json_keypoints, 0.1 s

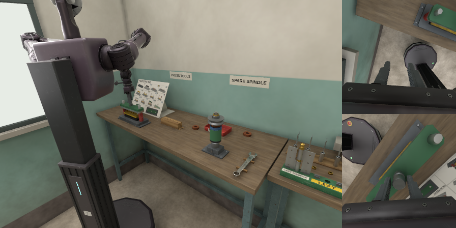R 492 10 171, -1 1 -100, 96 27 0, 35. L 441 273 315, 0 0 -100, -27 -96 0, 38. Base. Camera -684 -657 561, 89 26 -37, 25 -97 -8
{"right": {"points": [492.5, 9.1, 291.0, 465.4, 2.4, 171.1, 518.4, 17.2, 170.9]}, "left": {"points": [440.9, 273.3, 435.2, 433.0, 244.6, 315.3, 448.6, 300.9, 315.1]}, "base": [0.0, 0.0, 0.000]}

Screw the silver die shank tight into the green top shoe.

{"right": {"points": [492.5, 9.1, 290.9, 471.6, -8.6, 170.9, 511.9, 29.0, 171.0]}, "left": {"points": [440.8, 272.9, 435.7, 432.9, 244.3, 315.8, 448.5, 300.6, 315.6]}, "base": [0.0, 0.1, 0.000]}
